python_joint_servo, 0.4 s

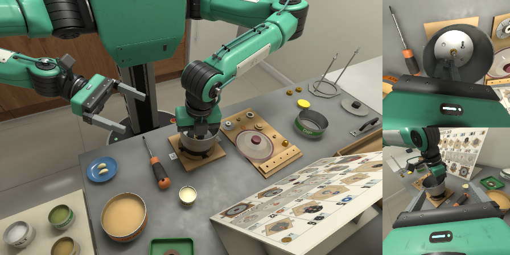R joints 127 72 -136 139 2 -13 -89, 507 -168 183, 63 73 -26, 76 -65 0, 110. L joints 99 15 -99 90 99 -83 57, 581 -19 72, -1 0 -100, 28 96 0, 14. Torso joints 542. Base. Camera 906 -230 550, -58 35 -74, 46 89 6
right.servo_j([2.219, 1.255, -2.373, 2.420, 0.036, -0.222, -1.558])
right.gripper.move(0.110)
left.servo_j([1.732, 0.253, -1.729, 1.565, 1.730, -1.455, 1.002])
left.gripper.move(0.014)
torso.move(0.542)
base.move(0.000, 0.000, 0.000)

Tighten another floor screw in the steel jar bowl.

left.servo_j([1.721, 0.250, -1.734, 1.565, 1.719, -1.446, 1.009])
